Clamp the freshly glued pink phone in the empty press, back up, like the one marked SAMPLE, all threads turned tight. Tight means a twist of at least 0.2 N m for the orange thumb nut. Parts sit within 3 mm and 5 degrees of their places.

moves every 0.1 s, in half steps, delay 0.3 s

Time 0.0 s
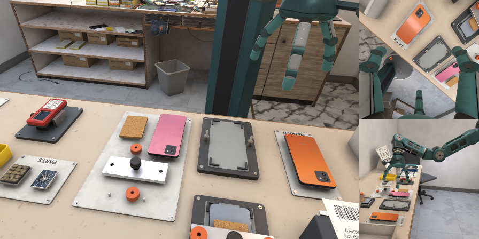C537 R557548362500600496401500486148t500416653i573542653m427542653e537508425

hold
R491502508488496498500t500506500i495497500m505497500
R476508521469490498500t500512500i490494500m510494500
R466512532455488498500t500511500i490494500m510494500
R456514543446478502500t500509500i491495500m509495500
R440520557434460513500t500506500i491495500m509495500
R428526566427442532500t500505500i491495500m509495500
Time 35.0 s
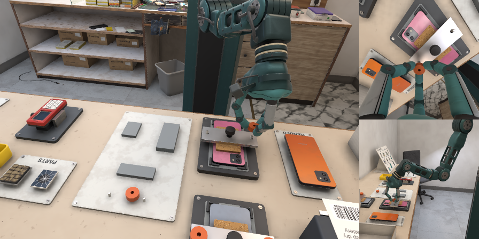C537 R547584358500600500492500600020t500482652i516509651m484509652e528543437

Re498470506
Re498464506
Re498462506
Re500460504
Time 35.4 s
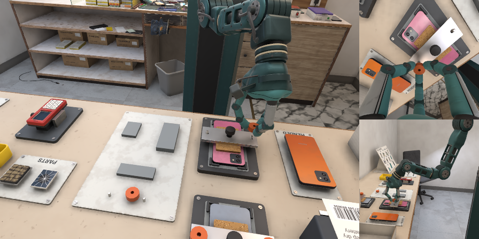C537 R547584358500600500492500600020t500482652i516509651m484509652e528538438

R500500500e500464504
Re500468502
R500498500e500476502
Re500484500
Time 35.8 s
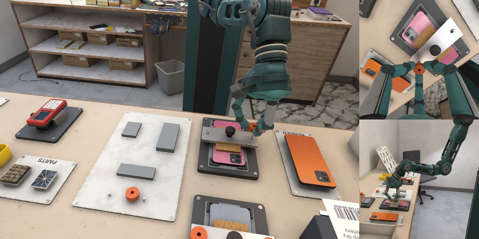C537 R547584358500600500492500600020t500482652i516509651m484509652e527530439

Ri478487486m524485484
Rm524485484
Ri478487486m524485484
Ri478487486m524485484
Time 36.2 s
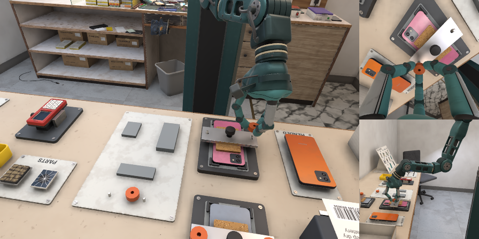C537 R547584358500600500492500600020t500482652i516509651m484509652e527527439

Ri478487486m524485484
R500500500i478487486m524485484
R500508500i478487486m524485484
R500516500i478487486m524485484
R500520500i478487486m524485484
R500518498498500498500i478487486m524484484
R500514498i478487486m524484484
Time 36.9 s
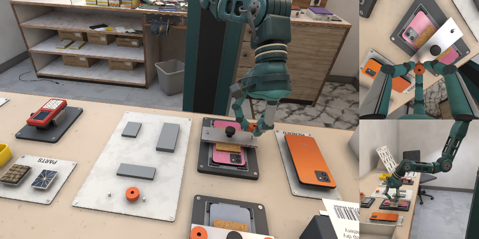C537 R547585358500600500492500600020t500482652i516509651m484509652e527527439

R500510500i478487486m524484484
R500504500500506500500i478487486m524484485
R500500500500516502500i478487486m524484484
R500500500502536500500i478487486m524484484
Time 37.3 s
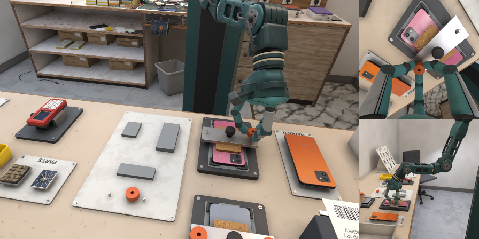C537 R547588358501600500492501600020t500482652i516509651m484509652e527527439

R500500500504558500500i478487486m524484484
R500500500506584498500i478487486m524484484
R498502500508606498500i478487486m524484484
R498500500508618498500i478487486m524484484
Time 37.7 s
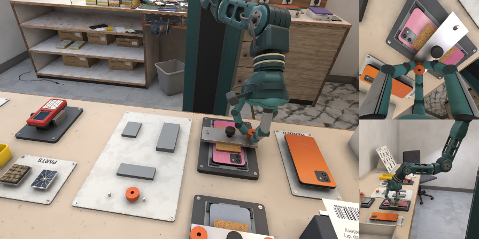C537 R547589358501600500509500600020t500482652i516509651m484509652e529526437

R498500500506622496500t500522488i475485483m527482481
R498500500504620496500t500524486i472483480m530481478
R498500500504620494500t500527484i469482476m532479474
R500500500502620496500m532479474
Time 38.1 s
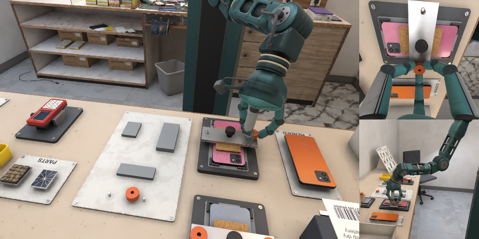C537 R547589358505600503580494559020t500482652i516509651m484509652e534521427

R500500500500622498500m532479474
R500500500500620500500m532479474
R500500500500620500500m532479474
R500500500500620500500m532479474
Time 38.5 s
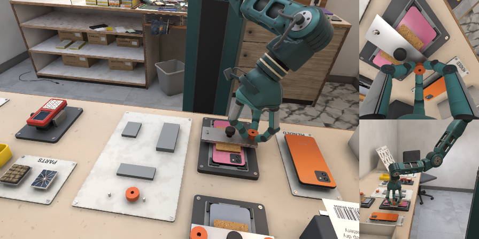C537 R546589358508600498597492479019t500483651i516509651m484509652e538514415

R500500500500620498500m532479474
R500500500498622498500m532479474
R500500498498622498500m532479474
R500500498498622498500m532479474
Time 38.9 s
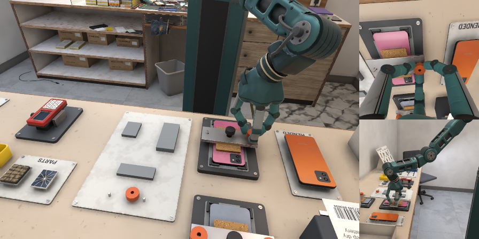C537 R547589358503600493550492414019t500483651i516509651m484509652e537507406

R500500498498620498500m532479474
R500500498498622498500m532479474
R500500498496622500500m532479474
R498500498496622500500m532479474
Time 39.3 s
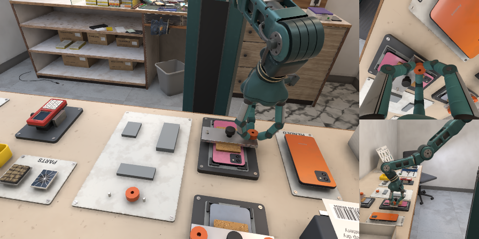C537 R547589358496600493468492405019t500483651i516509651m484509652e532508407

R498500498496622500500m532480474
R498500498496622500500m532480474
R498500498496622500500m532480474
R498500498496622500500m532480474
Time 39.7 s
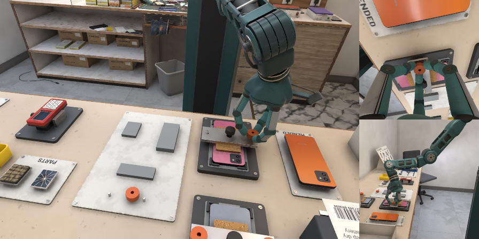C537 R547589358491600497413491451019t500483651i516509651m484509652e527516416

R496500498496622500500m532480474
R496500500496622502500m532480474
R496500500496618502500m532480474
R498498500496598502500m532480474
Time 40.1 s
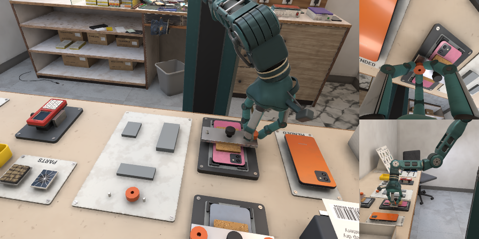C537 R547589358492600506410490542019t500483651i516509651m484509652e526522427

R498498500496572502500m532480474
R498498500498540502500t500526485m532480474
Rm532480474
Rm532480474
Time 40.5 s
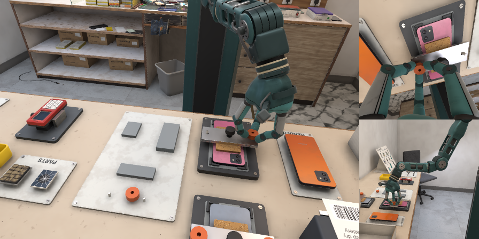C537 R547589358496600509453490588019t500483651i516509651m484509652e527525433

Rm532480474
R498498500498500500500t500521489i474485482m527483481
R498496500t500508496i489494494m511493494
R498494500500498500500t500499500i500500501m500500501
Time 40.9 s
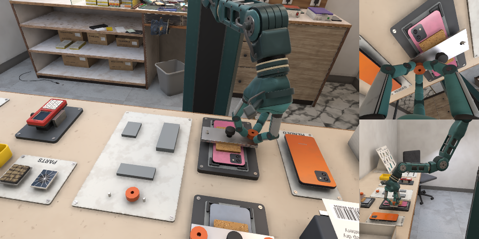C537 R547589357497600509464491593019t500483651i516509651m484509652e528525433

R498492500500486500500t500499500i501500500m499500500
R498492500500468500500t500499500i501501500m499501500
R498496502500436500500t500499499i501501499m499501499
R500498502500404502500t500497499i503502499m497502499
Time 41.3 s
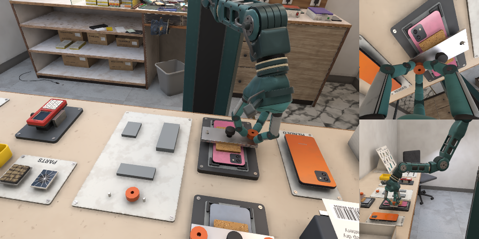C537 R547589358497600508463491592023t500480652i518510652m483510653e527525433

R502500502500384500500i502501500
R500500500500376500500t500498500
R500498498500374500500t500499500
R500498498500374500500i501501500m499501500
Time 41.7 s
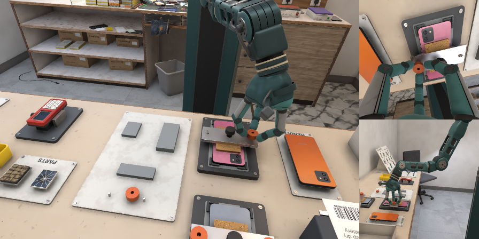C537 R547588358492600505423491563029t500477651i519511651m480511652e526523430

R500500500502374500500t500499501
R500500500502374500500i502501501
R500500500502376500500t500499501
R500500500502376500500t500499500
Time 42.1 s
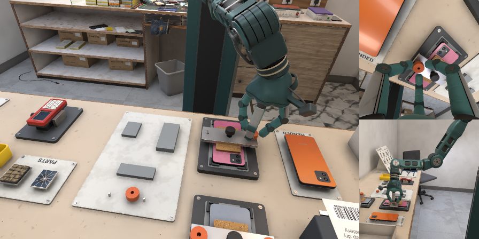C537 R547588358491600498402490480032t500476651i521512652m479512652e526518419

R500498500502374500500
R500498500500374500500
R500498500500376500500
R500500502502376500500
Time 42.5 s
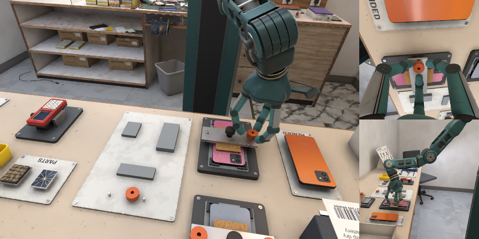C537 R546588358495600492453491412034t500475652i522513653m478513652e531510408

R500500500502376500500
R500500500500376500500
R500500500500374500500
R500500500500374502500
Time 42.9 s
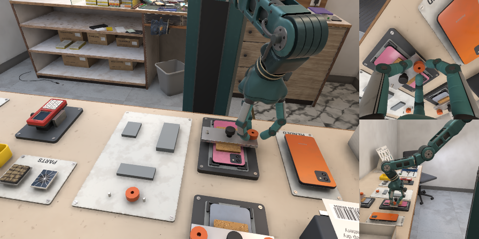C537 R547588358504600492547491412034t500474652i522513653m478513652e536507407

R500500500500374502500
R500500500500376500500
R500500500500376500500
R500500500500376500500
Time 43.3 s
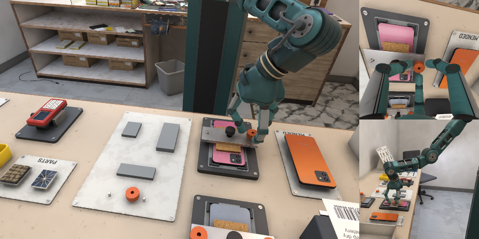C537 R547588358509600498598491481034t500474652i522513653m478513652e537514416

R500500502500376500500
R500500502498376500500
R500500500498376500500
R498500500498380500500
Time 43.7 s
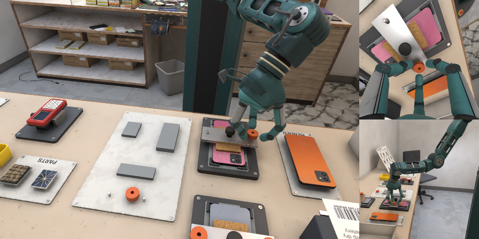C537 R547588358507600506577490562034t500474652i522513653m478513652e534521426

R498500498498398500500
R498500498498424500500
R500500500500456500500
R500500500500482500500
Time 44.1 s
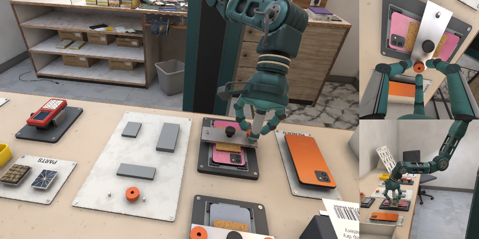C537 R547588358501600509515491598034t500474652i522513653m478513652e529525433

R500500500
R500500500500500500500
Ri499499500
R498502500t500504500i495497500m504498500
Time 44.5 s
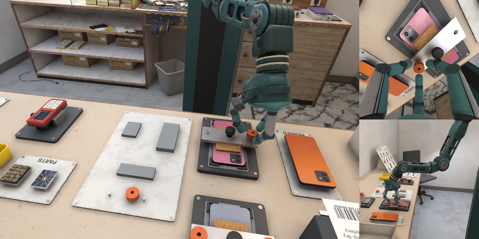C537 R547588357499600508488492599034t500474652i522513653m478513652e528525434

R498506502
R500506502500506500500t500504500i495497500m504498500
R500504500500514500500t500504500i495497500m504498500
R500502500500532500500t500504500i495497500m499500500
R500500500502552500500t500501500i497498499m502499500
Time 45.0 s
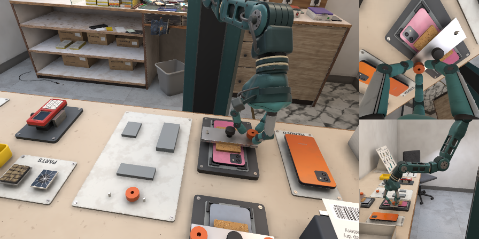C537 R547589358499600508489492599026t500478652i518510653m481511652e528525434

R500502500502580500500t500511495i484491491m516491492
R500502502500604500500t500521488i472484480m528484481
R500500500500618502500t500527484i466481473m534480474
R500500500500620502500m533481475
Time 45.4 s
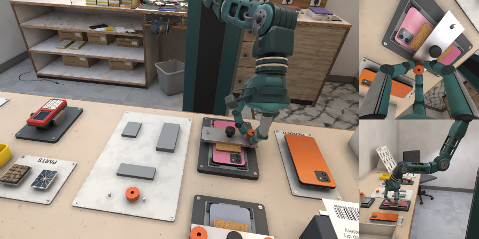C537 R546589358502600509523490597022t500480652i515509653m482510652e530524432

R500498500500622500500t500525485
R500498500498622500500
R500498500500622500500
R500498500500620500500
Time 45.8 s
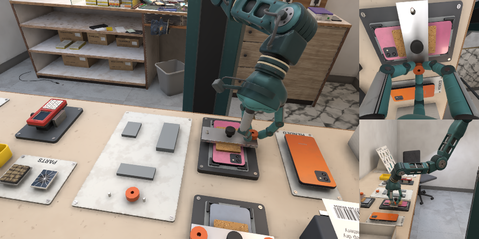C537 R547589358508600505588491548019t500482651i515508652m483510652e535520425

R500498498500622500500
R500498498500622500500
R498498498500622500500
R498498498500620498500
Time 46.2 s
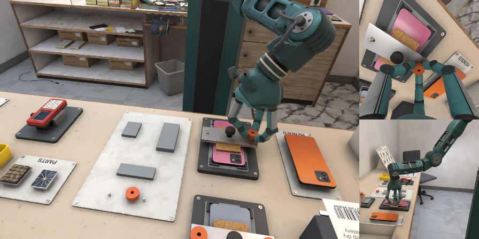C537 R547589358508600498597491476019t500482651i515508652m483510652e538513414

R498498500500622498500
R498498500500624498500
R498498500500624498500
R498498500500622498500
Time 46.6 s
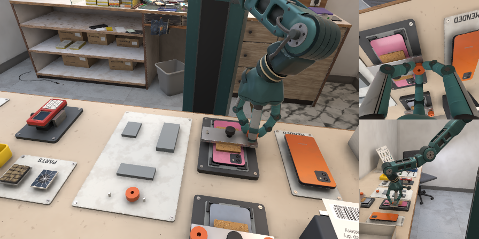C537 R547589358502600492537491407019t500482651i515509652m484509652e536507406

R498498500498622498500
R498498500498622498500
R498498500498624498500
R498498500498624498500
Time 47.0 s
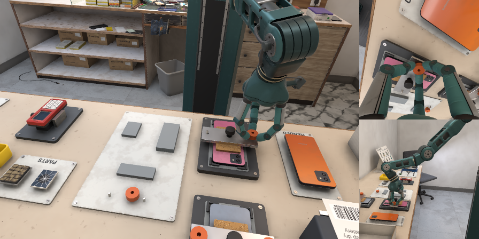C537 R547589358496600492464491407019t500482651i515509652m484509652e531510408

R496498500498622498500
R498498500498622500500
R498498500498624500500
R498498502498624500500
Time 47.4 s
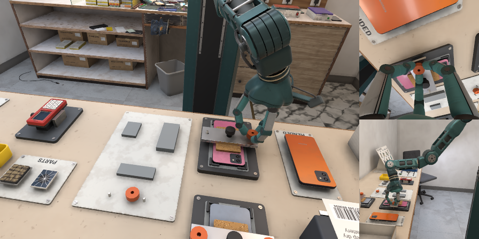C537 R547589358491600498406491466019t500482651i515508652m484509652e526518419

R498498502496622500500
R498498502496618500500
R498498502496602500500
R500498500496578500500
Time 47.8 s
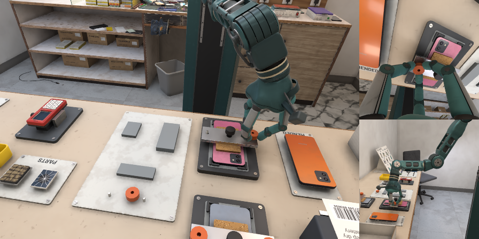C537 R547589357491599506413490548019t500482651i515508652m484509652e526523429

R500498500498548500500
R500498500498522500500
hold
hold
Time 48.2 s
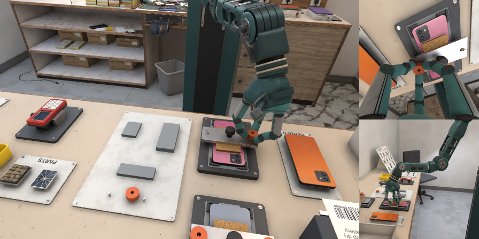C537 R547589358496600509459490591019t500482651i515508652m484509652e527525433

hold
hold
hold
R500496502
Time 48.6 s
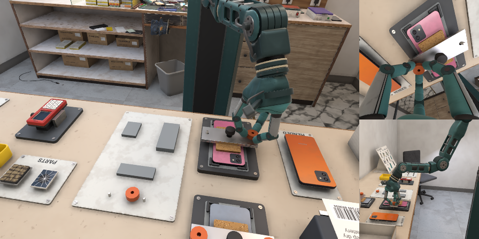C537 R547589358496600508464491593019t500482651i515508652m484509652e527525433

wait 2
R500494502t500518491i475487484m524486485
R500492502500498500500t500505498i492496497m508496497
R502490500500484500500t500499500i501500500m499500500
R502490500500466500500t500499500
R500492502500432500500t500499499i501500499m499501499
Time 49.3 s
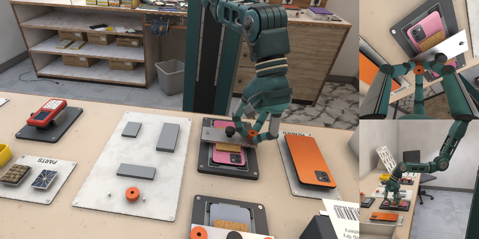C537 R547589358496600508464491593020t500481651i515509652m484509652e527525434

R500496502500400500500t500498499i501500499m498501499
R500500502502382498500t500497499i502501499m497502500
R500500500502376498500i503502499
R500500498500374498500i502501500
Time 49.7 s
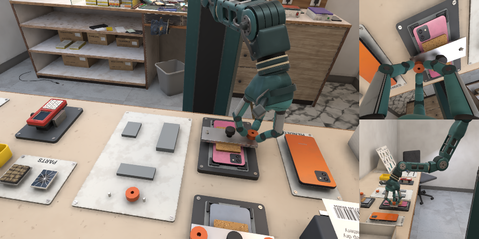C537 R547588358493600506428490569026t500478652i517510653m482511652e526524431

R500500498500374500500t500501500i502501500
R500500500500376500500t500500501i503502500m499501500
R500500502500376500500t500499501
R500500502502376500500
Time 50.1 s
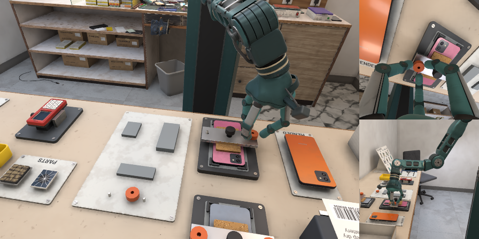C537 R547588358491600499401491489031t500476651i520511652m479512652e526519421

R500498500502374500500
R500498498502376500500
R500500500502376500500m499500501
R500500500500376500500
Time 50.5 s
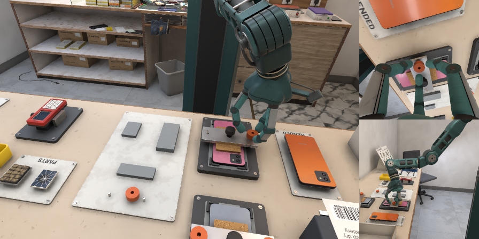C537 R547588358494600493437491423034t500475652i522513652m478512652e529512410

R500498500500376500500
R500498500500376500500
R500500500502374500500
R500500500502374500500
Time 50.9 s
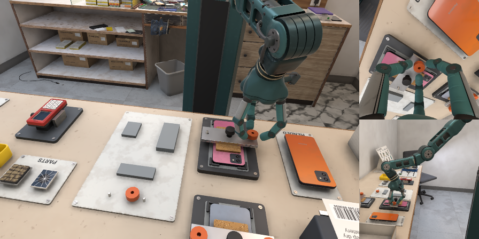C537 R547588358501600491518491402035t500475652i523513652m478513653e535507407

R500500500500374500500
R500500500500374500500
R500500502500374502500
R500500500498376500500
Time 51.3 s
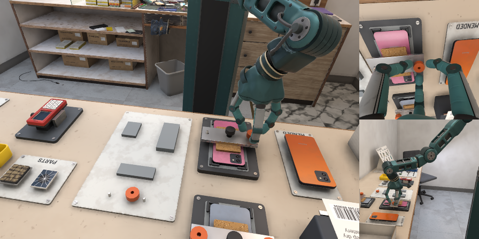C537 R547587358508600496587491452035t500475652i523513652m478513653e537512413

R500502502500376500500
R498500500500376500500
R500500500500376500500
R500500500498378500500
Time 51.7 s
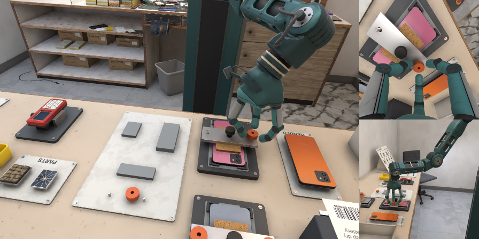C537 R547588358508600505588491547035t500475652i523513652m478513653e535520424

R500500500498382500500
R498500500498402500500
R498500498500428500500
R500500500500458500500
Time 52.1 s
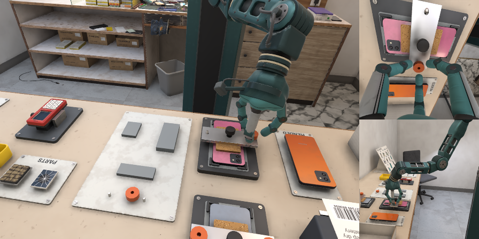C537 R547588358502600509522491597035t500475652i523513652m478513653e530524433

R500500500500482500500
hold
hold
hold
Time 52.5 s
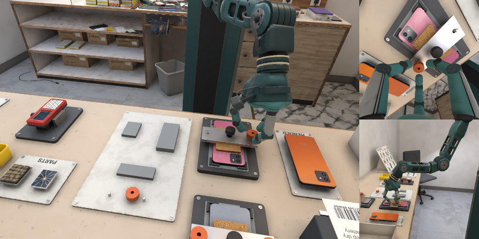C537 R547588358498600509488491599035t500475652i523513652m478513653e528525434

hold
hold
R498502500
hold
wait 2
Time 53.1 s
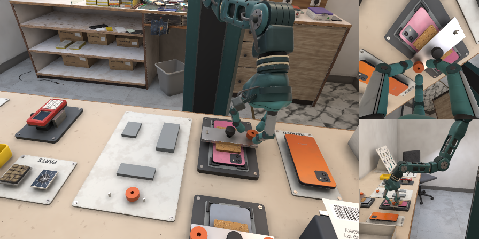C537 R547588358498600509488491599035t500475652i523513652m478513653e528525434

R500504500t500503501i497498501m505497500
R502506500500502498500t500504501
R502506500500508498500t500505500i496498500m505497499
R500502500500518500500t500506500i495497500m505497500
R498500500500538500500t500501500i495497500m501499500
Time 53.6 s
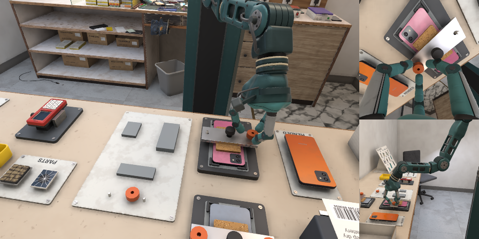C537 R547589358499600509488491599029t500477653i521512653m481511653e528525434

R498500500500560500500i495497500
R498502502500588500500t500508496i493496496m509495495
R500500500500608502500t500519491i481489488m523487487
R500500500500618502500t500527485i472484479m532481477
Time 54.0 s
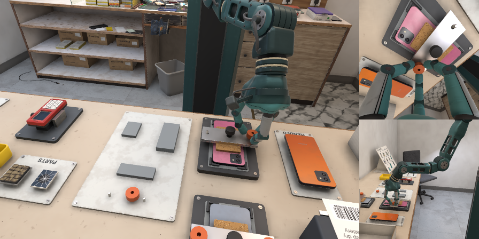C537 R547589358502600509513491599024t500479653i517510653m482510653e529525433

R500500500500620500500t500529483i469482476m535479473
R500498500500622500500
R500498500500622500500
R500498500500622500500
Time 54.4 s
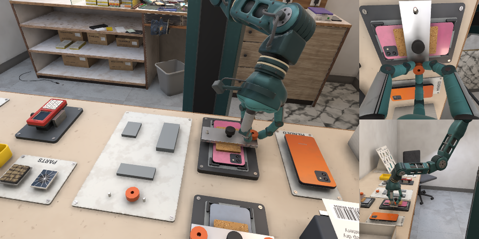C537 R547589358507600505579491560019t500482652i515509652m484509652e534521427

R500498500500622500500i469482476
R500498500502622500500
R500498500502622498500
R498498500500622498500
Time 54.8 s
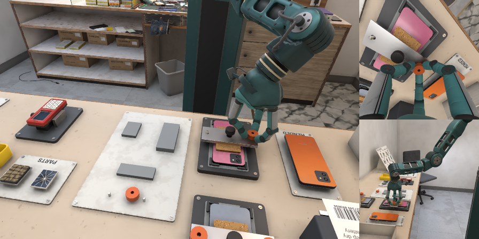C537 R547589358508600498598491480019t500482652i515509652m484509652e537514416

R498498500500622500500
R498498500500622500500
R498498500500622498500
R498498500500622498500
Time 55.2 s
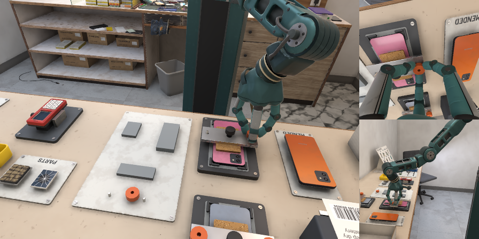C537 R547589358504600492550491414019t500482652i515509652m484509652e537507407

R498498500498622498500
R498498500498624498500
R498498500498622498500m533479473
R498498500498622498500m533479473
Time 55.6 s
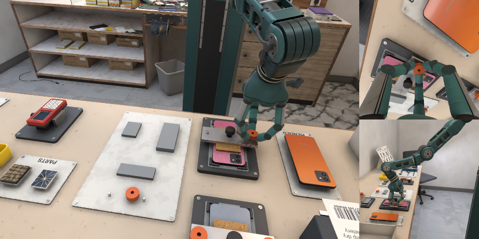C537 R547589358495600492458491410019t500482652i515509652m484509652e532508407

R498498500498624498500m533479473
R498498500498624498500m533479473
R498498500498624500500m533479473
R498498502496622500500m533479473
